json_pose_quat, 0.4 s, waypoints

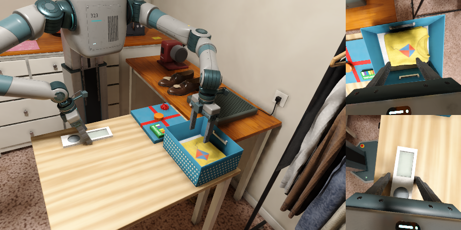R 341 -259 20, 10 33 -94, 96 -29 0, 92. L 751 52 140, 1 0 -100, 97 -23 1, 89. Base. Camera 1178 -658 765, -53 64 -56, 71 69 12
{"right": {"position": [0.341, -0.259, 0.020], "rotation": [0.102, -0.790, -0.587, -0.141], "gripper": 0.092}, "left": {"position": [0.751, 0.052, 0.140], "rotation": [0.002, 0.786, 0.619, 0.005], "gripper": 0.089}, "base": [0.000, 0.000, 0.000]}

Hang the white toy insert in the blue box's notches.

{"right": {"position": [0.341, -0.258, 0.017]}, "left": {"position": [0.744, 0.050, 0.168], "rotation": [-0.002, 0.785, 0.619, 0.002], "gripper": 0.090}, "base": [0.000, 0.000, 0.001]}
